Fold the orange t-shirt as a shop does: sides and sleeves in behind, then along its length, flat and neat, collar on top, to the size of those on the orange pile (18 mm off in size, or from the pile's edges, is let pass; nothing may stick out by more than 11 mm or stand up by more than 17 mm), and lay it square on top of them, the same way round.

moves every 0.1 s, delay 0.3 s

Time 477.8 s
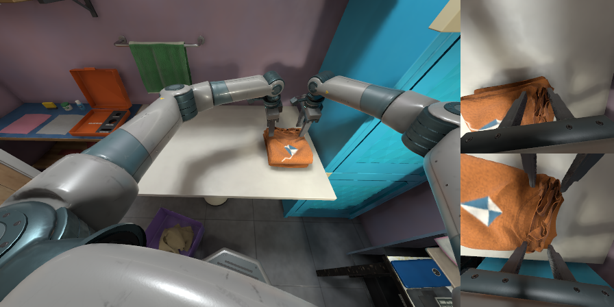C551 R588633398510598516500484599065e611554308 L550633399519597515500484599066e458568357 E518550

R499495509503500500500 L500495509503500500500
R500496506 L500496506
R499497503502500500500
hold
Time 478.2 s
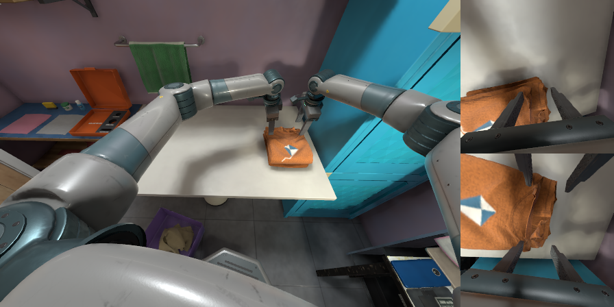C551 R588631402510597521500479598072e611553308 L550632402519596520500479598072e458567357 E518550

hold
R500499499
hold
hold
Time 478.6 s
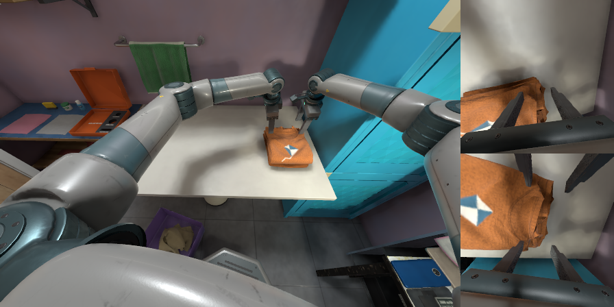C551 R588631403510597523500477597072e611553308 L550631404519596521500478598072e458566357 E518550

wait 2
R499500498 L499500498501500500500
R499500498499500500500
R499501500 L499501499
R499501501 L500501501
R499501504 L500501503
